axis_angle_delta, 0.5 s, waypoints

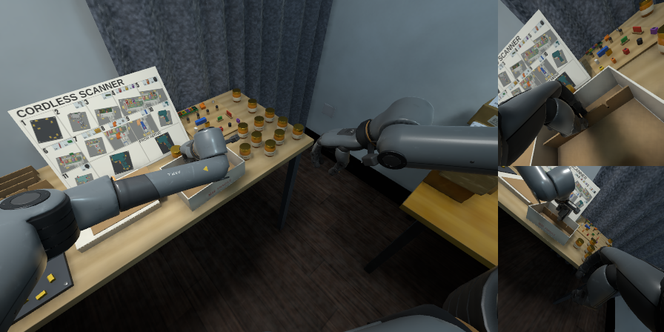R 472 -307 169, 1 0 -100, 87 49 0, 24, tips 17 26 123, 25 67 124, 6 67 125, -13 40 66. L 673 33 48, 7 6 -100, -85 -51 -9, 0, tips 16 -38 123, 24 -54 125, 6 -55 125, -14 -43 56. Base. Camera 127 -18 611, 66 -15 -74, -22 -97 0

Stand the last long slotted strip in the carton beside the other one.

right position: 0.0 0.0 0.0; gripper: 2.4; thumb: 0.0 0.0 0.0; index: 0.0 0.0 0.0; ring: 0.0 0.0 -0.1
left position: 0.0 0.0 -0.1; gripper: 1.2; thumb: 0.0 0.6 0.0; index: 0.1 -0.7 0.0; middle: 0.0 -0.6 0.0; ring: 0.0 0.1 0.5
base: 0.0 0.0 0.0
